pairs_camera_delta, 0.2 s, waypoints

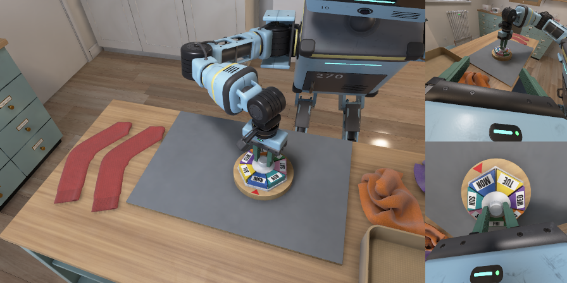R 147 52 894, 9 67 74, -82 -37 44, 30. L 577 -120 750, -92 37 11, -17 -63 76, 110. Base. Camera 1600, -9 -67 -74

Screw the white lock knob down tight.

R: position x=+2 y=+1 z=+2 rotation rx=+2.7 ry=+19.0 rz=+21.0 grip=-6 | L: position x=+0 y=+0 z=+0 | base forward=+0 left=+0 turn_left=+0.0
